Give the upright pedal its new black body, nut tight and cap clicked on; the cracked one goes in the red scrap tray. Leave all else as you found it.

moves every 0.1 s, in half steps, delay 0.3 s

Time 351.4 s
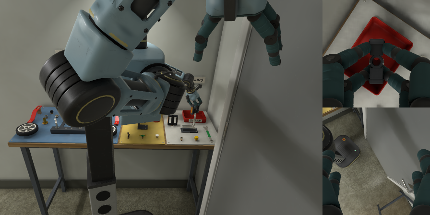C528 R539518347531586541589488456112t519434631i519566631m481566631r481434631e476531325 L572655566538588528559500419012t518514630i519487630m481494630r481507629e481579556

L497550500
L497550500t500488495i500521490m500516492r500485492
L497538500t500496498i500507497m500506497r500495497
L497526500t500501500i500499500m500499500r500501500
Lt500503500i500497500m500497500r500503500
Lt500504500i500495500m500495500r500505500
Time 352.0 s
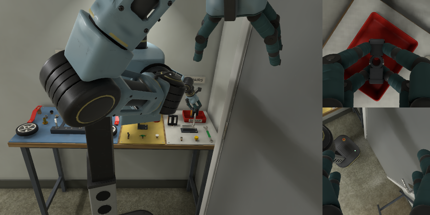C528 R539518347531586541589488456112t519434631i519566631m481566631r481434631e476531325 L572663565538588528559500419012t518515630i519487630m481494630r481507629e483582555

Lt500512501i500488500m500481500r500517501
L499500498t500510501i500490500m500479500r500520501
Lt500505501m500486501r500513501
Li500498500m500495500r500505500
hold
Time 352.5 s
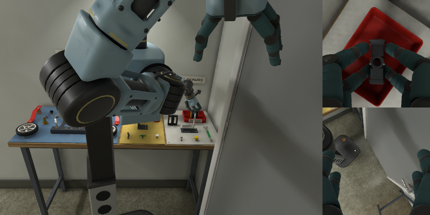C528 R539518347531586541589488456112t519434631i519566631m481566631r481434631e476531325 L572665566538588528559500419030t518524631i519478631m481483630r481518630e483583554

Lm500501500r500499500
L497494500
L497474500
L496450498
L484428491499506506500
L467420481496512512500
